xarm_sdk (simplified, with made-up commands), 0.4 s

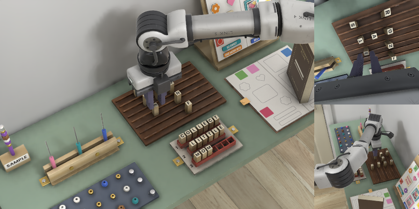R 818 86 813, 0 0 -100, -24 -97 0, 19. Camera 247 573 1769, 46 -40 -79, -67 -74 -2
arm.set_servo_cartesian([817.6, 86.5, 813.0, 179.9, 0.0, -14.2])
arm.set_gripper_position(144)

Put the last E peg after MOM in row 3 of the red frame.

arm.set_servo_cartesian([817.7, 87.3, 789.5, 180.3, 0.0, -14.2])
arm.set_gripper_position(51)
